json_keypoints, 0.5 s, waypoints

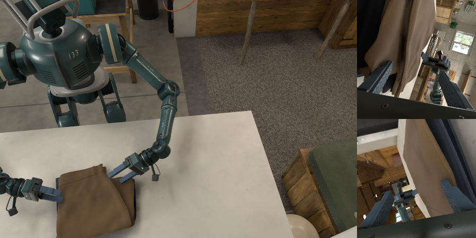R 565 -110 92, 38 87 -31, -14 -28 -95, 84. L 551 114 88, 18 -93 -32, 7 -31 95, 83. Base. Camera 1024 226 1086, -55 17 -82, 28 96 0
{"right": {"points": [519.3, -214.4, 129.1, 572.5, -95.5, 141.3, 558.0, -124.3, 42.5]}, "left": {"points": [529.0, 225.9, 126.4, 554.1, 98.2, 136.5, 547.3, 130.5, 39.1]}, "base": [0.0, 0.0, 0.000]}

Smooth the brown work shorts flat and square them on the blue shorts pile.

{"right": {"points": [519.7, -214.4, 126.8, 573.0, -95.5, 138.8, 557.9, -124.5, 39.8]}, "left": {"points": [529.5, 237.4, 121.7, 555.0, 109.5, 130.7, 547.7, 143.3, 32.8]}, "base": [0.0, 0.1, 0.000]}
